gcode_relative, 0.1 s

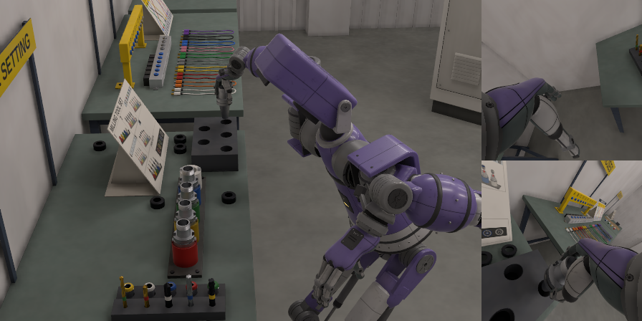R 77 -825 178, 0 0 -100, 12 -99 0, 54, tips 15 12 124, 24 82 125, 6 82 125, -10 42 56. L 335 427 323, 0 0 -100, -99 -17 0, 96, tips 15 12 123, 21 -106 124, 4 -106 125, -13 -107 122. Base. Camera 923 1281 1217, -34 -79 -50, -91 40 -1

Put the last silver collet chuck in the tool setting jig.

T1 G91 G1 X13.7 Y15.9 Z9.3 A0.0 B0.0 C0.0 S39.5
